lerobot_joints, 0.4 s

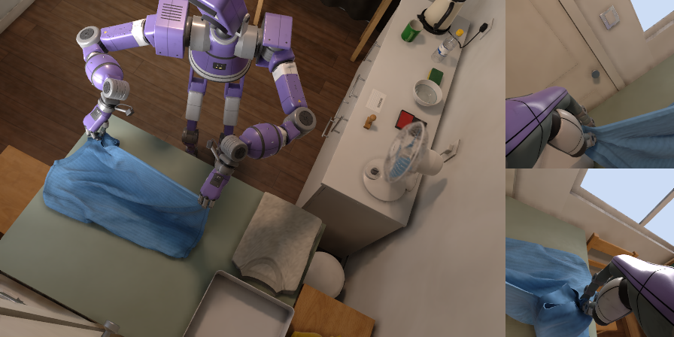R joints 18 67 8 131 37 -100 74, 397 -408 995, 0 0 -100, 68 -73 0, 0, tips 16 47 121, 24 58 126, 3 54 124, -13 51 122. L joints 102 26 -72 89 48 -64 42, 639 4 1083, 22 -9 -97, -90 37 -24, 0, tips 15 -47 121, 22 -58 126, 4 -55 125, -12 -49 121. Torso joints 462. Base. Camera 1097 -26 2426, -40 13 -91, -6 98 16
{"right_j1.pos": 18.2, "right_j2.pos": 67.0, "right_j3.pos": 8.4, "right_j4.pos": 131.1, "right_j5.pos": 37.2, "right_j6.pos": -100.1, "right_j7.pos": 74.1, "right_grip.pos": 0, "right_thumb_x.pos": 16.1, "right_thumb_y.pos": 47.2, "right_thumb_z.pos": 121.4, "right_index_x.pos": 23.8, "right_index_y.pos": 57.7, "right_index_z.pos": 125.7, "right_middle_x.pos": 3.3, "right_middle_y.pos": 54.5, "right_middle_z.pos": 124.5, "right_ring_x.pos": -12.6, "right_ring_y.pos": 50.6, "right_ring_z.pos": 121.8, "left_j1.pos": 101.9, "left_j2.pos": 26.0, "left_j3.pos": -71.6, "left_j4.pos": 89.1, "left_j5.pos": 47.9, "left_j6.pos": -63.6, "left_j7.pos": 42.2, "left_grip.pos": 0, "left_thumb_x.pos": 15.2, "left_thumb_y.pos": -47.5, "left_thumb_z.pos": 121.3, "left_index_x.pos": 22.0, "left_index_y.pos": -58.2, "left_index_z.pos": 126.3, "left_middle_x.pos": 4.2, "left_middle_y.pos": -55.3, "left_middle_z.pos": 125.3, "left_ring_x.pos": -12.3, "left_ring_y.pos": -49.5, "left_ring_z.pos": 121.4, "t1.pos": 462.0, "forward.pos": 0.0, "left.pos": 0.0, "turn_left.pos": 0.0}

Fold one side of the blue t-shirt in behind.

{"right_j1.pos": 18.3, "right_j2.pos": 67.0, "right_j3.pos": 8.3, "right_j4.pos": 131.1, "right_j5.pos": 37.2, "right_j6.pos": -100.2, "right_j7.pos": 74.1, "right_grip.pos": 0, "right_thumb_x.pos": 19.3, "right_thumb_y.pos": 71.7, "right_thumb_z.pos": 107.8, "right_index_x.pos": 19.1, "right_index_y.pos": 35.2, "right_index_z.pos": 115.9, "right_middle_x.pos": 4.4, "right_middle_y.pos": 45.9, "right_middle_z.pos": 120.0, "right_ring_x.pos": -12.6, "right_ring_y.pos": 50.0, "right_ring_z.pos": 121.8, "left_j1.pos": 101.8, "left_j2.pos": 26.2, "left_j3.pos": -71.5, "left_j4.pos": 89.4, "left_j5.pos": 47.6, "left_j6.pos": -63.5, "left_j7.pos": 42.3, "left_grip.pos": 0, "left_thumb_x.pos": 19.1, "left_thumb_y.pos": -71.7, "left_thumb_z.pos": 107.9, "left_index_x.pos": 19.5, "left_index_y.pos": -34.8, "left_index_z.pos": 115.9, "left_middle_x.pos": 4.8, "left_middle_y.pos": -45.7, "left_middle_z.pos": 120.3, "left_ring_x.pos": -12.3, "left_ring_y.pos": -49.4, "left_ring_z.pos": 121.4, "t1.pos": 462.0, "forward.pos": 0.0, "left.pos": 0.0, "turn_left.pos": 0.0}
